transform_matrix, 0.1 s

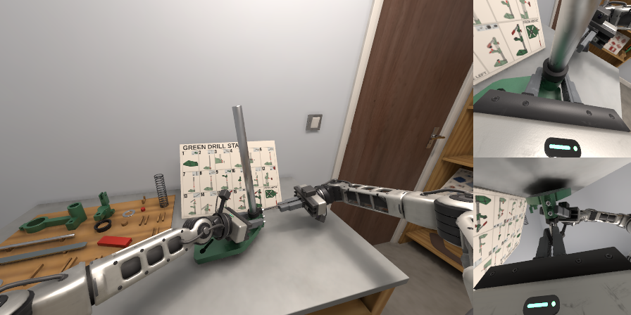R 444 -377 107, 26 95 -17, -96 26 -3, 5. L 471 -285 73, 17 -93 -34, -97 -21 8, 37. Base. Head -27 21. Camera 124 -42 449, 83 -42 -35, -45 -89 0
right matrix: -0.018 -0.964 0.264 0.444 -0.170 0.264 0.949 -0.377 -0.985 -0.028 -0.169 0.107; gripper: 0.005
left matrix: 0.146 -0.974 0.172 0.471 -0.315 -0.211 -0.925 -0.285 0.938 0.080 -0.338 0.073; gripper: 0.037
base: 0.000 0.000 0.000
head: -0.469 0.361

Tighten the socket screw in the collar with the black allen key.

right matrix: -0.035 -0.962 0.271 0.444 -0.167 0.273 0.947 -0.377 -0.985 -0.012 -0.170 0.108; gripper: 0.000
left matrix: 0.142 -0.974 0.175 0.470 -0.307 -0.211 -0.928 -0.285 0.941 0.078 -0.329 0.076; gripper: 0.000
